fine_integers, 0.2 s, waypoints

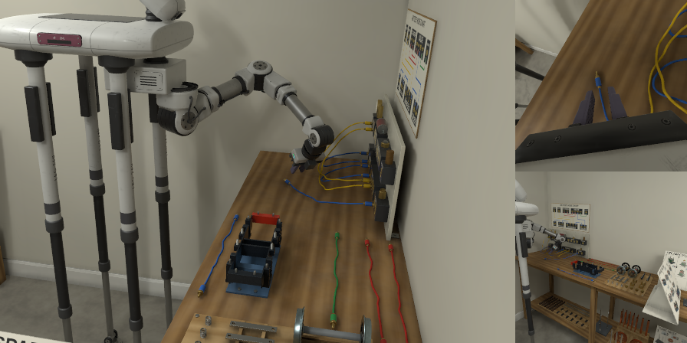R 632 166 78, -35 54 -76, 84 55 1, 25. Base. Camera 740 -1475 717, -14 92 -37, 98 17 4
63190,16573,7774,-11813,-21919,-4413,2543,0,0,0

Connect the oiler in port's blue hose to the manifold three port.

63190,16573,7174,-11813,-21919,-4413,2543,16,-5,-2
